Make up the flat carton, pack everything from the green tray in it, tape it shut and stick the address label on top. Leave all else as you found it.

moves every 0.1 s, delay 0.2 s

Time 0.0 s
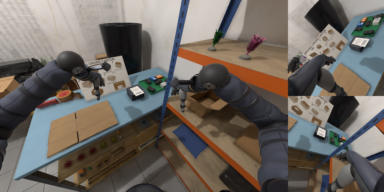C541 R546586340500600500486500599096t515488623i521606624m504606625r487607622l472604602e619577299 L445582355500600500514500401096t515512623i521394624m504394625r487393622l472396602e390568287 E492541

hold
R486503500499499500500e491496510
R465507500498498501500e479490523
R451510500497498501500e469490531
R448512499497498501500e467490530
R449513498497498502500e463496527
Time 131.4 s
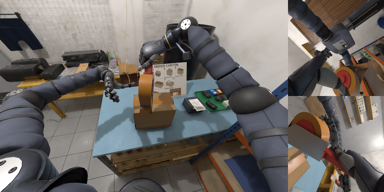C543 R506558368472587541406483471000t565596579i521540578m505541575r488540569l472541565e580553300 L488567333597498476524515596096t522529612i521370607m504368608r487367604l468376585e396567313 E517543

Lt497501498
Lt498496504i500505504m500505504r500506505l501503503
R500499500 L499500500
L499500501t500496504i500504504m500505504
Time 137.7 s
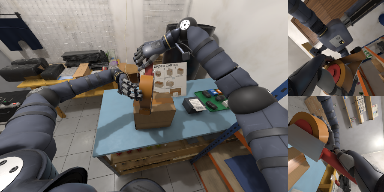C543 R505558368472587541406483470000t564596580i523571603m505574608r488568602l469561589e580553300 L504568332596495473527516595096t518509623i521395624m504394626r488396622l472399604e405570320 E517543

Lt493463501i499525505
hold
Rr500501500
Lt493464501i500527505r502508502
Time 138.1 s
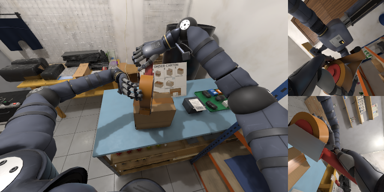C543 R505558368472587540406483470000t564596580i523580605m505584611r486578606l468568591e580553300 L504568332596495473527516595096t518509623i521394624m504393626r487395622l472399604e405570320 E517543

hold
hold
L500499499t492464501i499527505
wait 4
R500500498500499501500 Lt492465501m501519501
R501500497500496502500
R501499497500495502500
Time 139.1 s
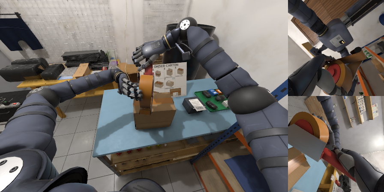C543 R505558368472587540406483470000t564596580i523580605m505584611r486579606l468568591e580553300 L504568332596495473527516595096t517509623i522393624m504393626r488395622l472399604e405570320 E517543

R500498496500496502500
R498496493500496502500
R497492490
R499488488500499501500
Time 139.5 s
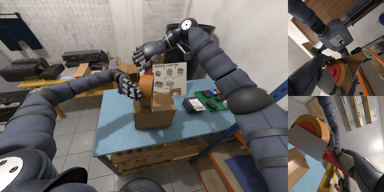C543 R505557366467586538408480465000t564596580i523580605m505584611r486579606l468568591e580554300 L504568332596495473527516595096t516509623i522393624m505393626r488395622l472399604e405570320 E517543

R504484487
R515482487
R527480488
R536478488
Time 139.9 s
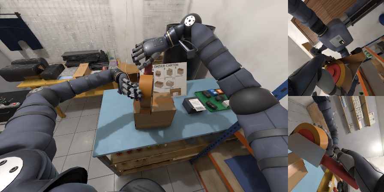C543 R505553362465586538410479463000t564596580i523580605m505584611r486579606l468568591e582553299 L504568332596495473527516595096t515509623i522393624m505393626r488394622l472399604e405570320 E517543

R541478487e526491489
R537481488e523489490
R528486492
R516491495
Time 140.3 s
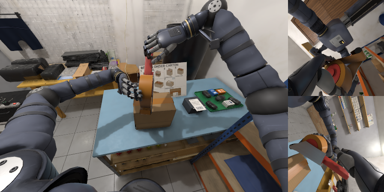C543 R520543357464585538410479463000t564596580i523580605m505584611r486579606l468568591e592550296 L504568332596495473527516595096t515509623i522393624m505393626r488394622l472399604e405570320 E517543

Lt494466501i498528505m499520501r502509502
hold
hold
hold
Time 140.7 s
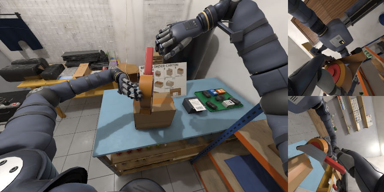C543 R528539354464585538410479463000t564596580i523580605m505584611r486579606l468568591e596548293 L504568332596495473527516595096t515509623i522393624m505393626r488394622l472399604e405570320 E517543

R507505493497507500500 L495488505495495502500
R513510487494514501500 L490478510490490504500
R516512484493516502500 L488476512488488505500
R515512484493515502500 L489477512488488505500t495467501
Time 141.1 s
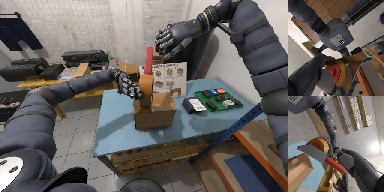C543 R528540354465586538409479464000t564596580i523580605m505584611r486579606l468568591e598549292 L504568332596496474526517595096t515509623i522393624m504393626r488394622l472399604e404569319 E517543

R515512485493515502500 L489480513489487505500
R514513486493516502500 L489483514489487504500
R514512485492516501500 L489485514488488504500
R515512484492516501500 L489487514488488505500
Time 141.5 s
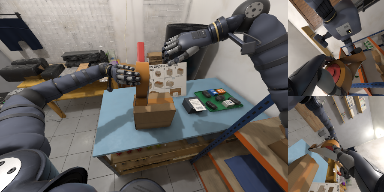C543 R535545348472589536404474489000t564596580i523580605m505584611r486579606l468568591e610555285 L499558339600500493506536593096t515509623i522393624m504393626r488394622l472399604e396566313 E517543

R515512485493516502500 L489489514489488505500
R515512485493515502500e520502478 L490491515489488504500
R515512485493515502500e520499476 L490494516489488504500
R515512486493516501500e518500477 L490495516489488505500
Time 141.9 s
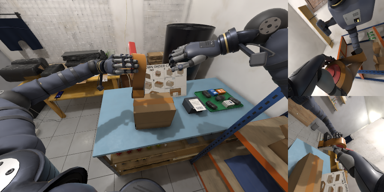C543 R542551341479592532405472517000t564596580i523580605m505584611r486579606l468568591e620558276 L494552347599509511486552584096t515510623i522396625m504395626r489396623l472399604e389563306 E517543

R515512486492516501500 L491497516489488505500
R515512485492516502500 L491499516489487505500t497466502i498526504r502507501
R515512485493516502500 L491501517489487505500
R515512486493515501500 L491503517489488505500
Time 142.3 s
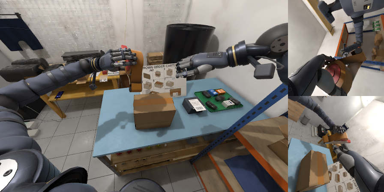C543 R550558334484595525415474545000t564596580i523580605m505584611r486579606l468568591e628559266 L489551356594521529465566567096t515510623i522395624m504394626r488396622l472399604e385560301 E517543

R515512486493515501500 L491505518489488505500
R515512486493516501500 L491507519489488505500
R515512486492516501500 L491509519489488505500
R516512485492516502500 L491510519489487505500
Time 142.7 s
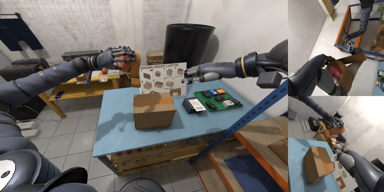C543 R556564327487597518429478567000t564596580i523580605m505584611r486579606l468568591e633559257 L484553364585534541449573546096t516510623i522395624m504394626r488396622l472399604e382559298 E517543

R516512485493516502500 L492513519488487505500
R515512485493515501500 L493514520488488505500
R515512486493515501500 L492516521489488505500
R516513487493516501500 L492518521489488505500
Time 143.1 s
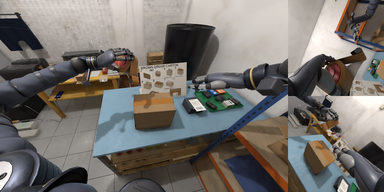C543 R563569321487599510449485585000t564596580i523580605m505584611r486579606l468568591e637559248 L480559373573549548437575521096t515510623i522395624m504394626r488396622l472399604e382558296 E517543

R516513486492516501500 L492520521489488505500
R516512485492516501500 L492522522489487505500
R516512485493516501500 L493524522489487505500
R515513486493515502500 L493525522489488506500
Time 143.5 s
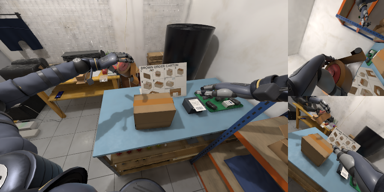C543 R569574315487599503468493595000t564596580i523580605m505584611r486579606l468568591e640559240 L477567382562561550430572498096t515510623i522395624m504394626r488396622l472399604e383557297 E517543

R516513486493515502500 L493528523489488506500e510487512
R515511487493515501500 L494529524489488505500t498466502r501508501
R509507491495509500500 L493531525489488505500
L492534525489487506500
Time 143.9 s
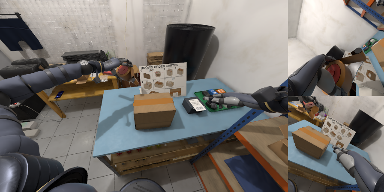C543 R577581308484599495495504600000t564596580i523580605m505584611r486579606l468568591e641559232 L473581394545576547428562469096t515510623i522395624m504394626r488396622l472399604e386553302 E517543

R500500500500500500500 L493536525488487506500
R500499500 L493536526488488505500
L493538526489488505500
L494541526489488506500
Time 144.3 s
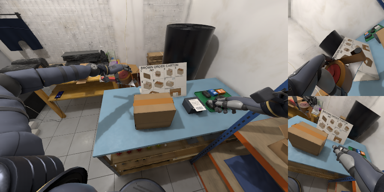C543 R579582306483598492503509600000t564596580i523580605m505584611r486579606l468568591e642559231 L469597405531587539432549446096t516510623i521395624m504394626r488396622l472399604e394547311 E517543

L494541526489488506500
L494542526489488506500
L494543525490488505500
L495541523491490505500
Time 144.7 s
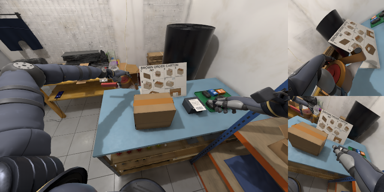C543 R579582306483598492503509600000t564596580i523580605m505584611r486579606l468568591e642559231 L465616416518595527440532427096t516510623i521395624m504394626r488396622l472399604e408546322 E517543

L497531513494494503500
L500521504
L500521499
L500524498
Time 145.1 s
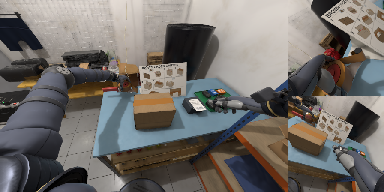C543 R579582306483598492503509600000t564596580i523580605m505584611r486579606l468568591e641559230 L463632425509598516449519416096t516510623i521395624m504394626r488396622l472399604e424554330 E517543

L500522499
L500516500
L500510499t497466501i499527504r502509502
L500505499
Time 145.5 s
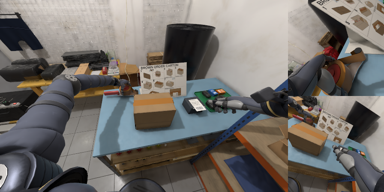C543 R579582306483598492503509600000t564596580i523580605m505584611r486579606l468568591e642559231 L463643425509598516450518415096t516510623i521395624m504394626r488396622l472399604e426563331 E517543

L500501499501500501500
hold
hold
L500499500
